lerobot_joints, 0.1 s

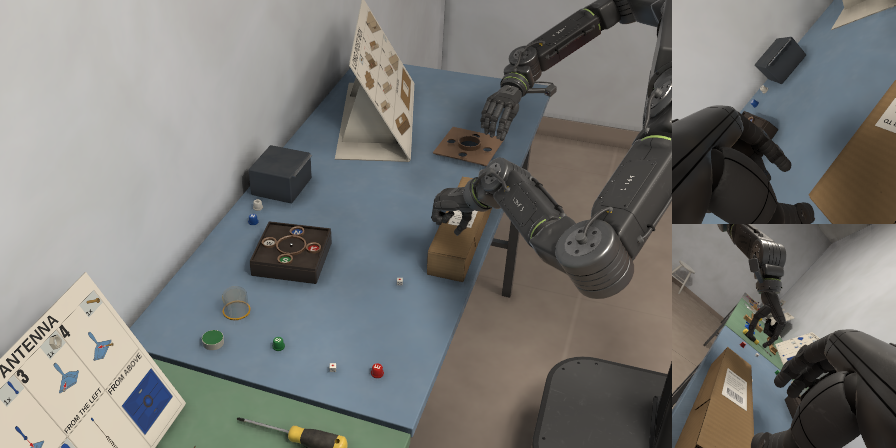R joints 56 67 -87 108 -24 33 78, 417 -133 943, 9 55 -83, 13 82 56, 40, tips 13 13 105, 18 65 105, 3 66 105, -11 66 102, -23 67 92. L joints 31 64 -58 127 23 -53 53, 452 196 911, 13 -4 -99, -94 30 -14, 19, tips 13 -18 104, 13 -61 106, 5 -37 62, -9 -34 56, -18 -33 50. Torso joints 779. Base. Camera 170 1532 1920, 29 -75 -60, -94 -35 -3
{"right_j1.pos": 56.0, "right_j2.pos": 66.6, "right_j3.pos": -87.1, "right_j4.pos": 107.7, "right_j5.pos": -23.5, "right_j6.pos": 33.5, "right_j7.pos": 77.6, "right_grip.pos": 49, "right_thumb_x.pos": 12.5, "right_thumb_y.pos": 13.3, "right_thumb_z.pos": 104.5, "right_index_x.pos": 18.2, "right_index_y.pos": 65.5, "right_index_z.pos": 105.2, "right_middle_x.pos": 2.9, "right_middle_y.pos": 65.5, "right_middle_z.pos": 104.8, "right_ring_x.pos": -10.9, "right_ring_y.pos": 66.3, "right_ring_z.pos": 102.1, "right_little_x.pos": -22.7, "right_little_y.pos": 67.4, "right_little_z.pos": 92.1, "left_j1.pos": 30.6, "left_j2.pos": 64.1, "left_j3.pos": -58.3, "left_j4.pos": 127.4, "left_j5.pos": 22.6, "left_j6.pos": -53.3, "left_j7.pos": 53.3, "left_grip.pos": 23, "left_thumb_x.pos": 12.9, "left_thumb_y.pos": -17.7, "left_thumb_z.pos": 104.3, "left_index_x.pos": 12.8, "left_index_y.pos": -61.0, "left_index_z.pos": 105.6, "left_middle_x.pos": 5.3, "left_middle_y.pos": -36.7, "left_middle_z.pos": 62.3, "left_ring_x.pos": -8.5, "left_ring_y.pos": -33.5, "left_ring_z.pos": 56.0, "left_little_x.pos": -17.8, "left_little_y.pos": -32.8, "left_little_z.pos": 50.3, "t1.pos": 779.0, "forward.pos": 0.0, "left.pos": 0.0, "turn_left.pos": 0.0}

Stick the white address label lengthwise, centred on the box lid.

{"right_j1.pos": 56.1, "right_j2.pos": 66.6, "right_j3.pos": -87.2, "right_j4.pos": 107.7, "right_j5.pos": -23.6, "right_j6.pos": 33.5, "right_j7.pos": 77.7, "right_grip.pos": 49, "right_thumb_x.pos": 12.7, "right_thumb_y.pos": 13.2, "right_thumb_z.pos": 104.5, "right_index_x.pos": 18.1, "right_index_y.pos": 65.5, "right_index_z.pos": 105.2, "right_middle_x.pos": 2.9, "right_middle_y.pos": 65.6, "right_middle_z.pos": 104.8, "right_ring_x.pos": -10.8, "right_ring_y.pos": 65.8, "right_ring_z.pos": 102.1, "right_little_x.pos": -22.6, "right_little_y.pos": 67.5, "right_little_z.pos": 92.1, "left_j1.pos": 27.6, "left_j2.pos": 72.4, "left_j3.pos": -55.7, "left_j4.pos": 127.0, "left_j5.pos": 23.1, "left_j6.pos": -45.5, "left_j7.pos": 55.8, "left_grip.pos": 31, "left_thumb_x.pos": 12.5, "left_thumb_y.pos": -12.6, "left_thumb_z.pos": 104.3, "left_index_x.pos": 12.7, "left_index_y.pos": -66.0, "left_index_z.pos": 105.5, "left_middle_x.pos": 5.2, "left_middle_y.pos": -36.6, "left_middle_z.pos": 62.6, "left_ring_x.pos": -8.6, "left_ring_y.pos": -33.6, "left_ring_z.pos": 56.0, "left_little_x.pos": -17.2, "left_little_y.pos": -32.8, "left_little_z.pos": 49.7, "t1.pos": 779.0, "forward.pos": -0.1, "left.pos": 0.0, "turn_left.pos": 0.0}
